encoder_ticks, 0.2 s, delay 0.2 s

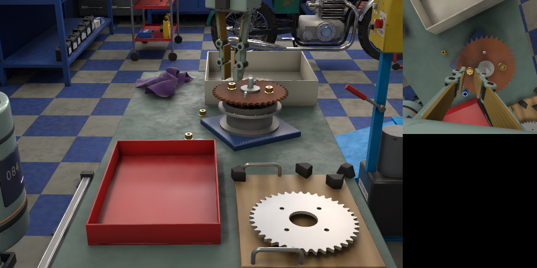R joints -20 31 115 0 35 142, 663 229 164, 0 0 -100, 85 -53 0, 24. Torso joints 158. Camera 635 -1069 561, -4 91 -41, 100 4 -1
1822,2396,3352,2047,2447,3665,24,158

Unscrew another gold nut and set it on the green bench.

1822,2409,3361,2047,2422,3664,24,158
